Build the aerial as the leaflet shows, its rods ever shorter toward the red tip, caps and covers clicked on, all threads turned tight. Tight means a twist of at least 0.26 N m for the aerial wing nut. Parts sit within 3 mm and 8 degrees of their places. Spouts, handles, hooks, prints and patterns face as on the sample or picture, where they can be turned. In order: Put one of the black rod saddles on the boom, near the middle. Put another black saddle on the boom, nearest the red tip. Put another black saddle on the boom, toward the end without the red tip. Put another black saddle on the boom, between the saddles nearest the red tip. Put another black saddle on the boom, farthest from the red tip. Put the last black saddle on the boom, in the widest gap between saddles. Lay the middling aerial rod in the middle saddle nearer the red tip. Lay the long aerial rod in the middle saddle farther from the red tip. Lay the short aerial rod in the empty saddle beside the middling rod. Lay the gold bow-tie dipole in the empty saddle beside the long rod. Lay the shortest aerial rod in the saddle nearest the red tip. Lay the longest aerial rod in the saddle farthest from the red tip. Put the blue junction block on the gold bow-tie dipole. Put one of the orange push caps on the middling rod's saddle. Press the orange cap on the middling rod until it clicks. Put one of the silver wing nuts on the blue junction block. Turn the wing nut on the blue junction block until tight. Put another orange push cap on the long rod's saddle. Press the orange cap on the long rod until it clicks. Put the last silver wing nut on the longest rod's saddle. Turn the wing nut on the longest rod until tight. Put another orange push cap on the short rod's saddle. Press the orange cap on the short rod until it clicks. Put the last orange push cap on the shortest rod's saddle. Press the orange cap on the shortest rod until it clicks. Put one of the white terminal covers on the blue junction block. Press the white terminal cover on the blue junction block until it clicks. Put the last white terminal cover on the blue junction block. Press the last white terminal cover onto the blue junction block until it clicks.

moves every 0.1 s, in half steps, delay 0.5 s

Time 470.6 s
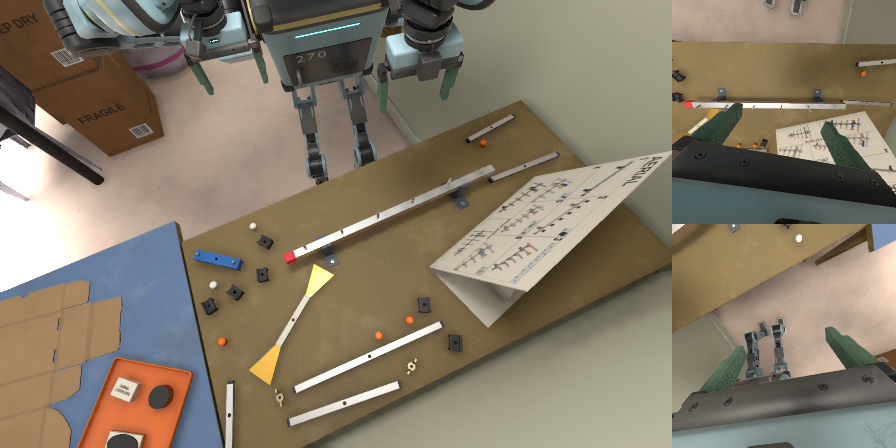C565 R439612386500600501402500481110e369583402 L530611364500600500598500519110e579574421

hold
B501499500
B503496501
B506492502
B510488502
B513484503
B516481504
B518478504
B520475504
B523472505
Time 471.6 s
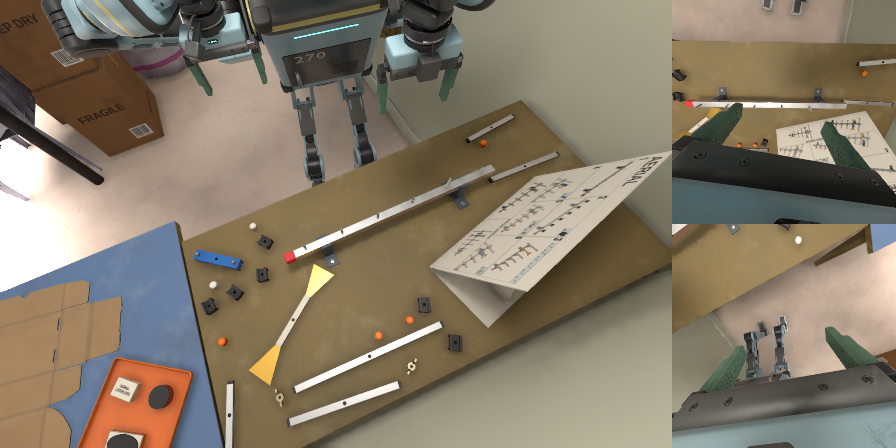C565 R438612384500600501402500481110e367583398 L529611362500600500598500519110e577574418

B525469506
B527467507
B528465507
B529464507
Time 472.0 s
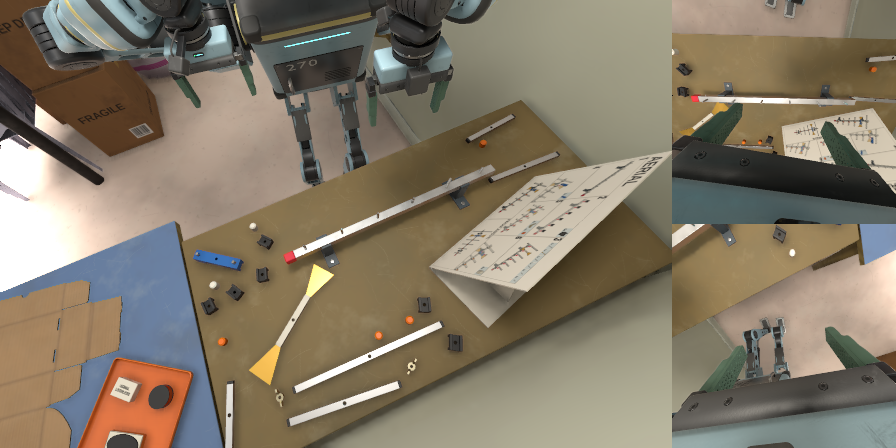C565 R431612375500600501402500480110e360583388 L523611354500600500598500520110e570574410

B530463507
B531462507
B532462507
B531462507
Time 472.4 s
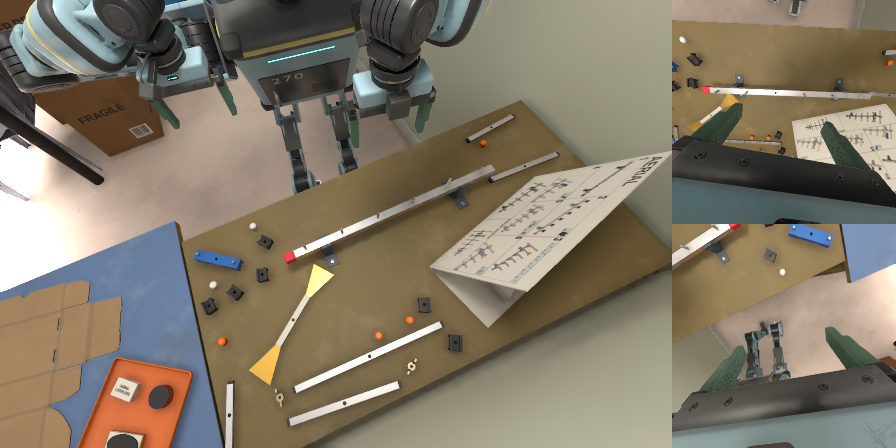C565 R422612360500600501402500478110e350583371 L514611341500600500598500522110e560574398

B530463508
B530464507
B529465507
B527467506
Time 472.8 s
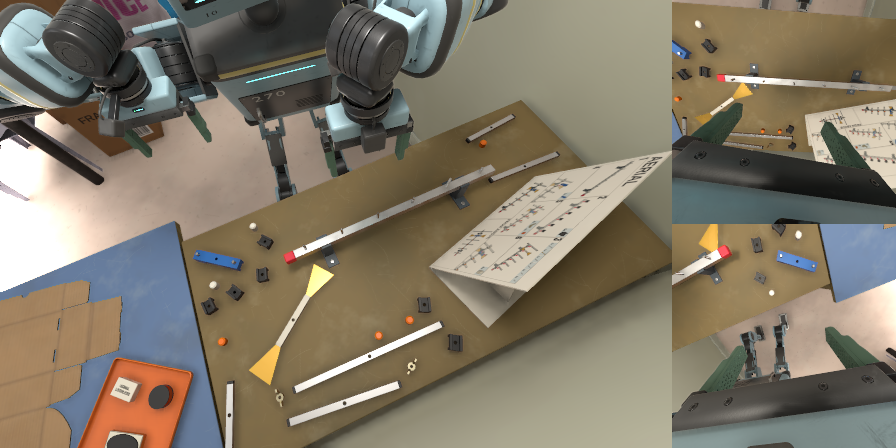C565 R411612343500600501403500476110e339583352 L504611325500600500597500524110e548574383

B525469506
B523472505
B521474505
B518477505
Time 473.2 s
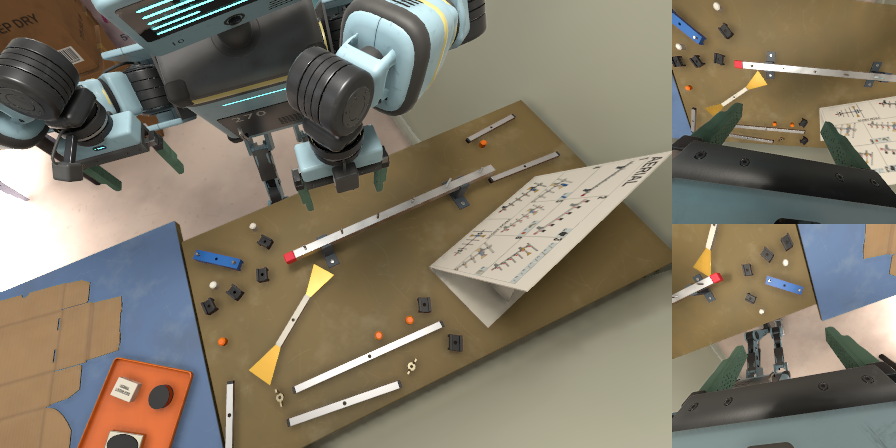C565 R401612325500600501404500474110e329583333 L494611310500600500596500526110e537574368

B516481504
B513484503
B510488502
B507492502
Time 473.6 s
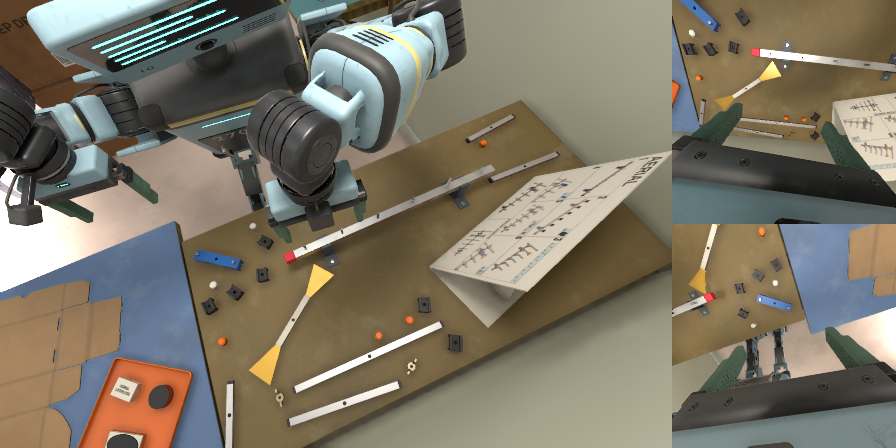C565 R393612310500600501404500472110e321583318 L486611297500600501596500528110e528574357

B504495501
hold
hold
hold
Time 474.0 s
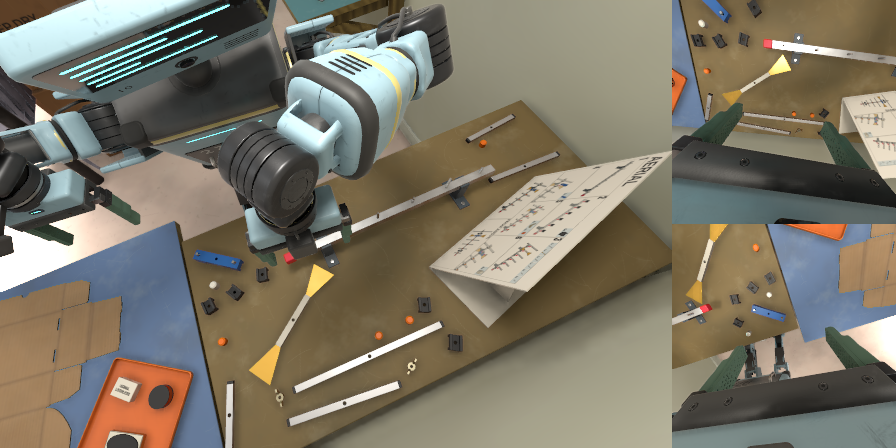C565 R388612301500600501404500471110e316583309 L481611289500600501596500529110e524574350

hold
hold
L483508514500494500500
L466518529500486500460
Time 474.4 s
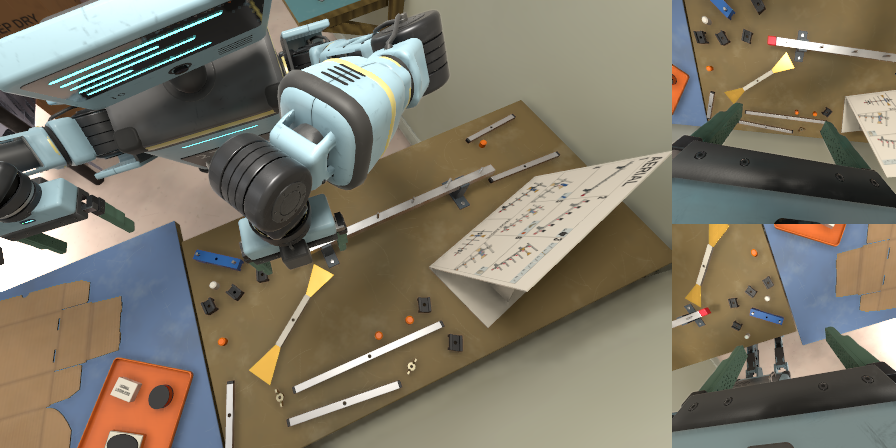C565 R387612299500600501404500471110e316583307 L480611287500600501596500529110e523574349

L454540539500480500460
L448560545500476500460
L447572546500474500460
L445576547499474502468e507522488
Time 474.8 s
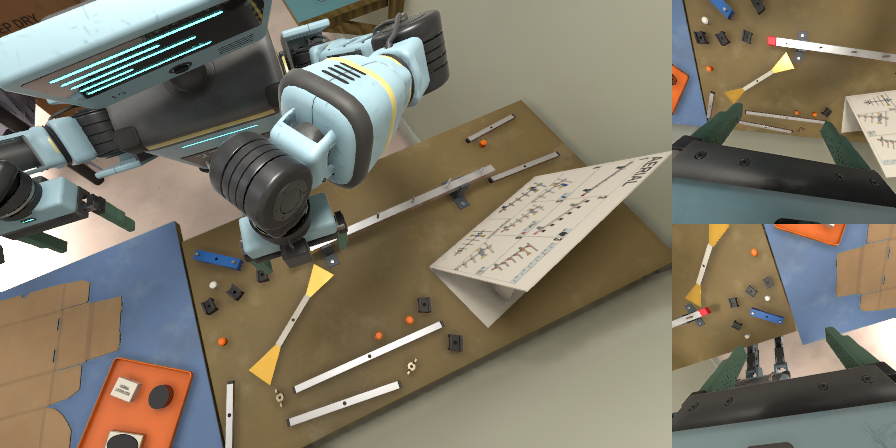C565 R387612300500600501404500471110e316583307 L480612288500600501595500530110e523574349

L443578546499474502500
L446580545502472501500
L447580546502472501500
L446580545499474502500
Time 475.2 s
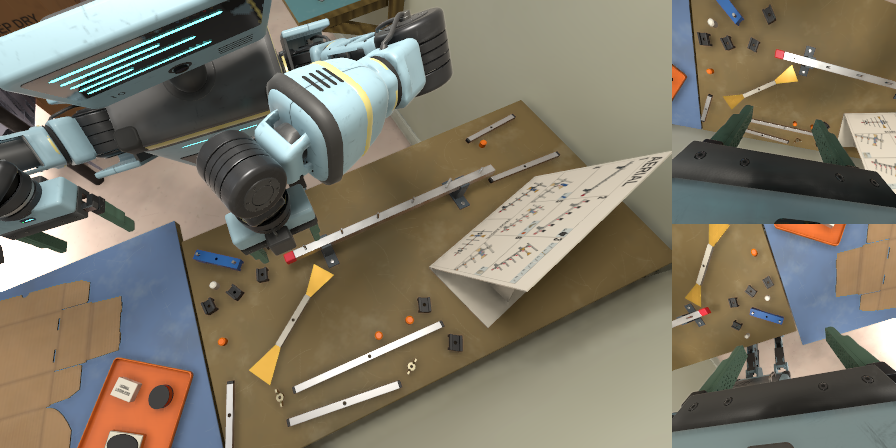C565 R387612300500600501404500471110e316583307 L470622296501600500589499545069e525575350

L447580544499474502500e470506477
L449580543502474501500e463506473
L451582544502474501500e457510470
L452584542500474500500
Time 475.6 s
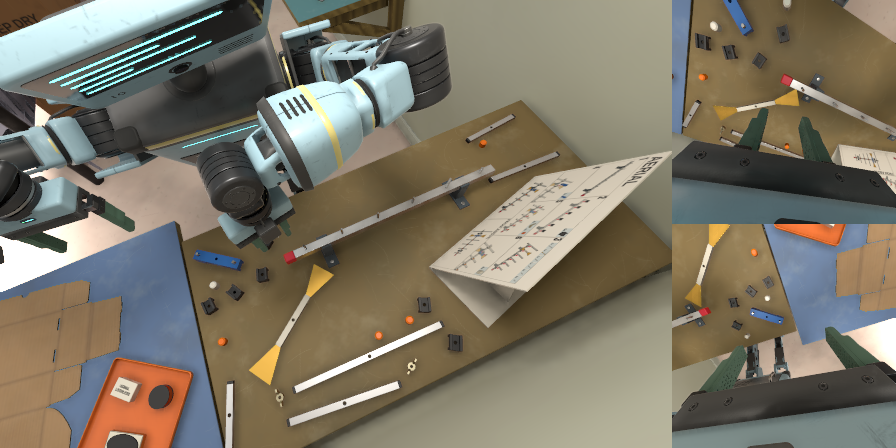C565 R387612300500600501404500471110e316583307 L458639307501600500578499562044e523579346

L455580537500474500500
L459574533499476502500
L473560524499482502500
L485544515500488500500
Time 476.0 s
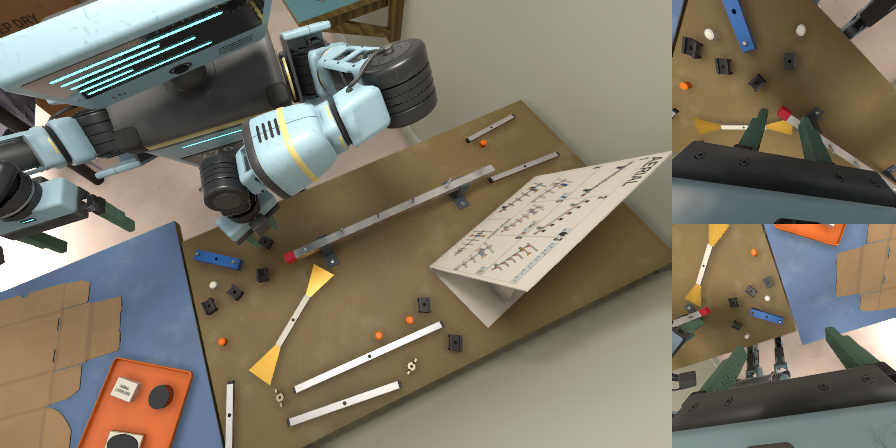C565 R387612300500600501404500471110e316583307 L445659318500600501563499578044e515581339

L493524505500492500500e486504492
hold
hold
hold
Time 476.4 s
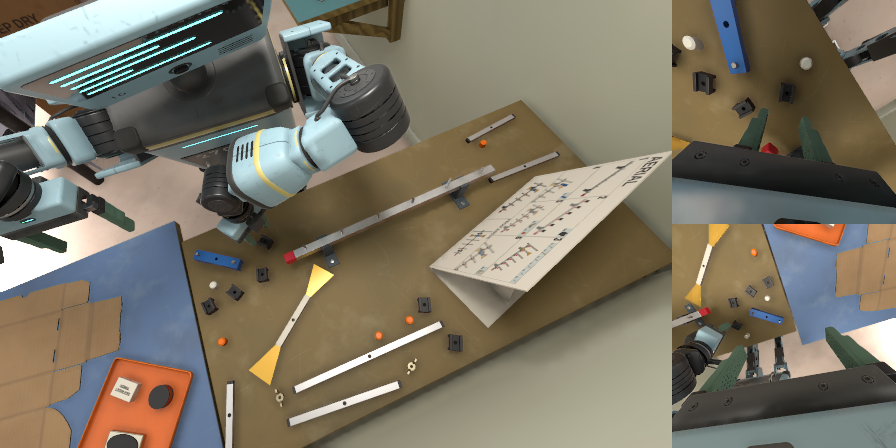C565 R387612300500600501404500471110e316583307 L436675325500600500549500587044e505586333

L501518498
L502536496500502500500
L502544496
L501540498
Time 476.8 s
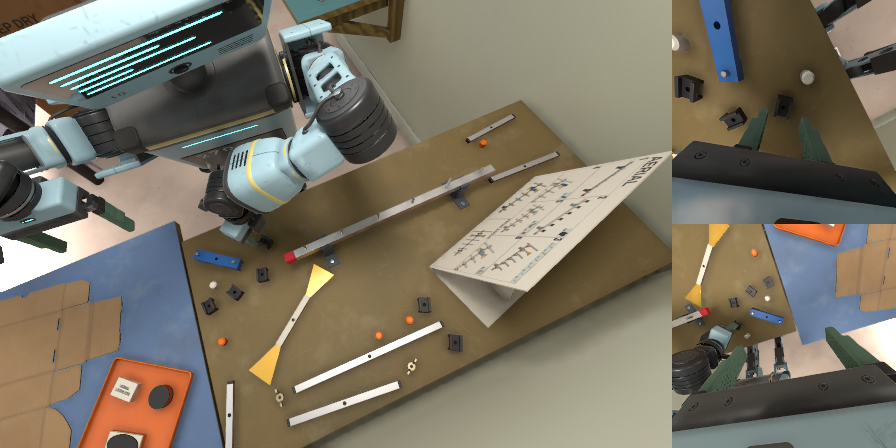C565 R387612300500600501404500471110e316583307 L436679326500600500546500589044e503586332

L500532500
L500524500
L500514500
L500504500
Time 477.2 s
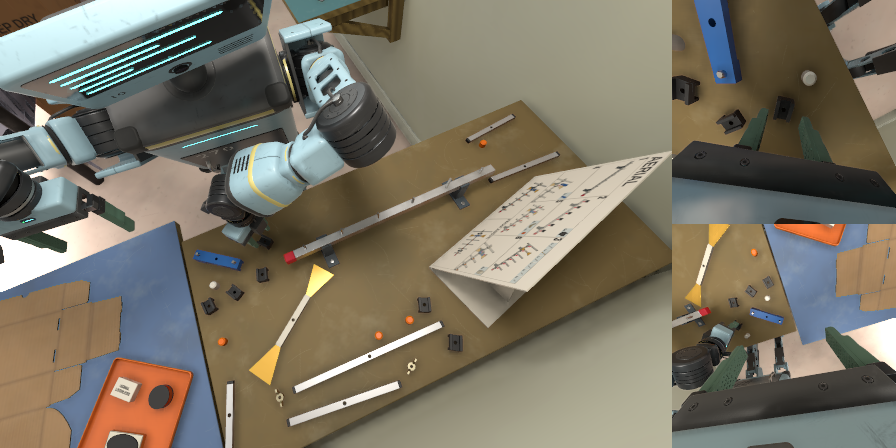C565 R387612300500600501404500471110e316583307 L436685325500600500546500589044e502590330

hold
hold
L500498500500500500460
L500500500500500500460
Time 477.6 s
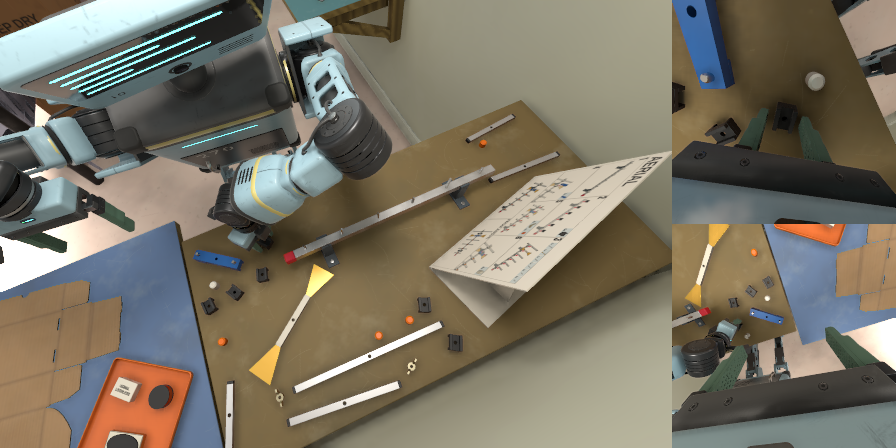C565 R387612300500600501404500471110e316583307 L436690325500600500546500589044e501593328

L500500500500500500463
hold
hold
hold
R514512496500494500500 L500474500e504476509
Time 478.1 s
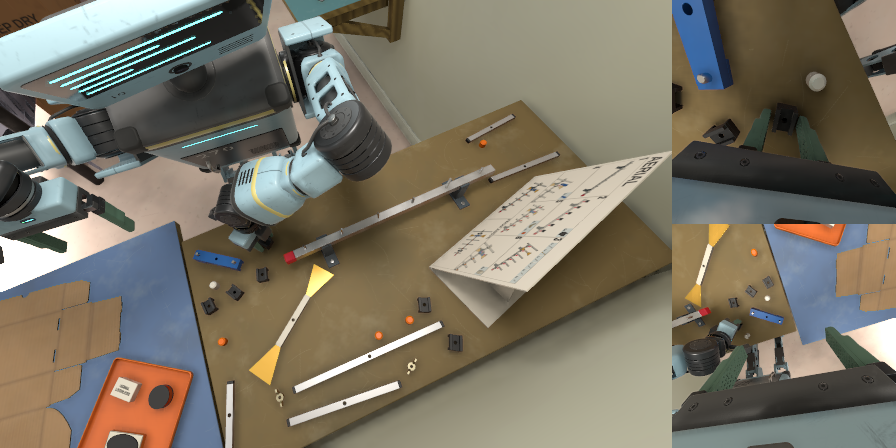C565 R387612300500600501404500471110e316583307 L436690325500600500546500589028e501593328

R529528493500486500460 L506444501500502500500
R540552490500480500460 L533430502500512500500
R545574488500478500460 L562430507500520500500
R547588489500476500460e531526469 L582436508500524500500
R547590489500474500469e532526470 L590446510500524500500
R544590490500474500500e535530469 L594454511501524498500
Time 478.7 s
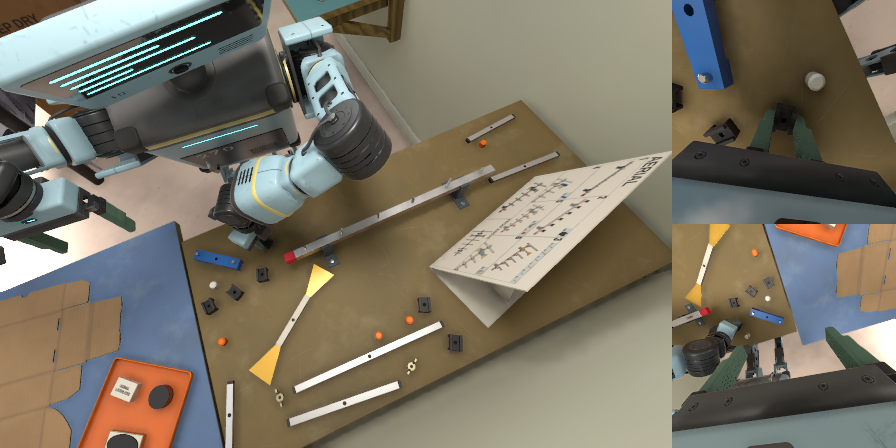C565 R389614299500600501405500468109e318583306 L436686325500600500547500589027e502589330

R542592489500476500500e535536469 L599458511501524498500
R542592489500476500500e537538470 L602464510501524498500e597522581
R542592489498474499500e540540472 L603470511501524498500e594538583
R542592489498474499500e539544474 L606476510501524498500e584540589
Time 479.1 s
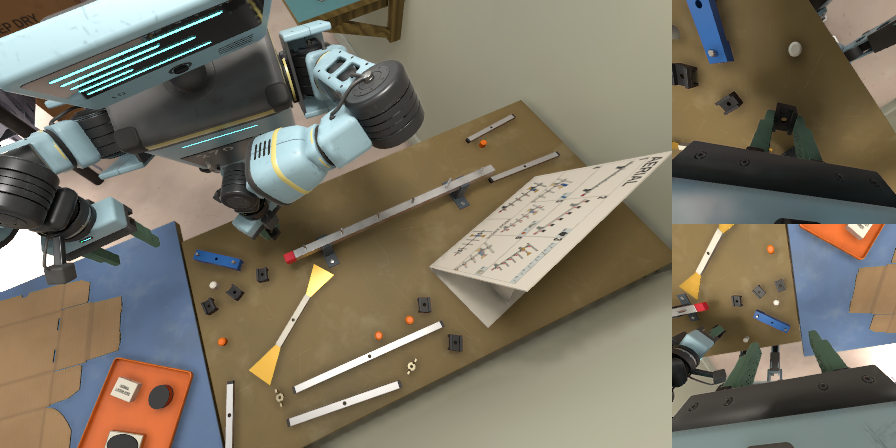C565 R399630297500600501412500452053e325589299 L450672327500600500559501581027e522583342

R540592490500476500500e540544476 L606482510501524498500e574536595
R534588491500476500500 L606488510501524498500e566552593
R529580493498478499500 L608494511501524498500
R519564494500484500500 L602506510501524498500
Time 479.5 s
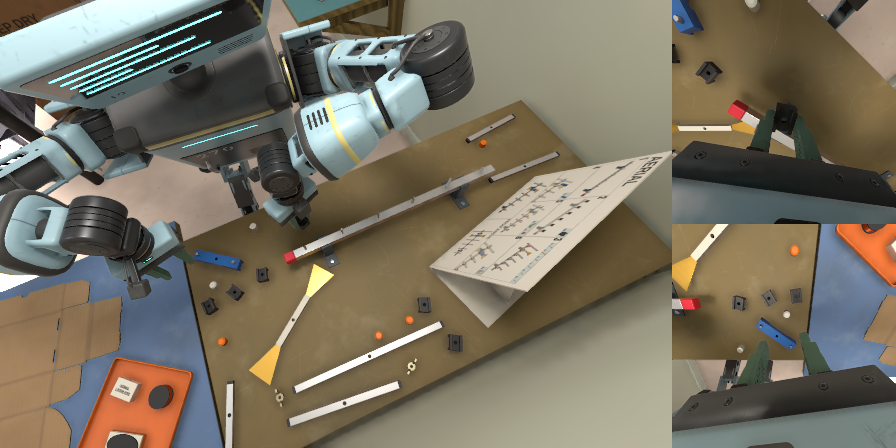C565 R408650295499600501423500436043e333597292 L472663329500600500573500568027e543586360

R511544497500488500500 L591514509499522497500
R504524500 L567524507499516497500
L541526504500510500500
L520518502500506500500
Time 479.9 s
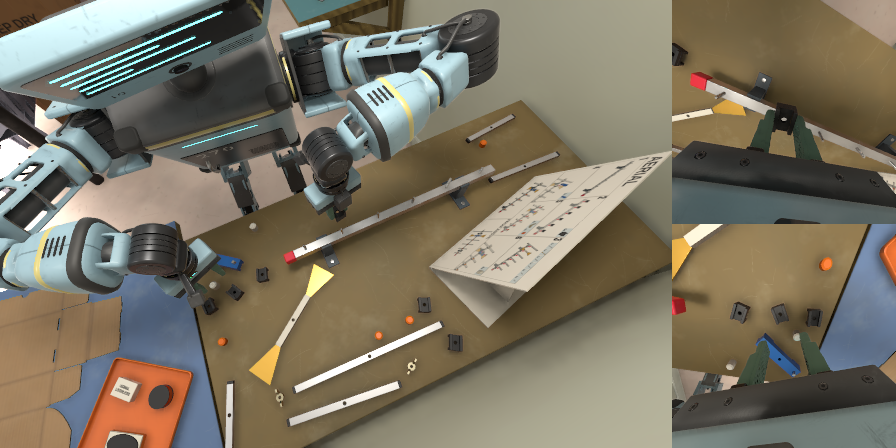C565 R416670293499600501437500422043e342607287 L495659331499600500584500554027e557597381

hold
hold
hold
hold
